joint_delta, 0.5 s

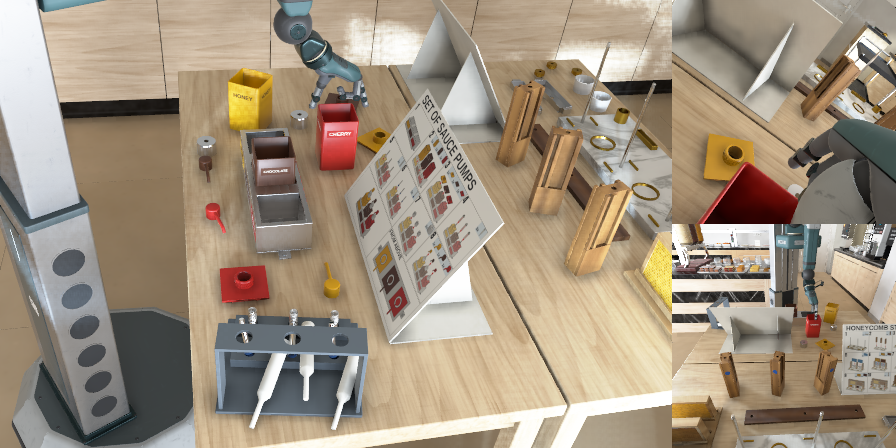R joints 19 73 106 -37 12, 535 -143 955, 7 11 -99, 87 -48 0, 72, tips 15 -12 123, 15 106 124, 6 44 74. Torso joints 966. Base. Camera -341 -1156 1723, 51 58 -64, 78 -62 7

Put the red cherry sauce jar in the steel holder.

R500556454488510501t500500500i500500500m500500500 B500500500
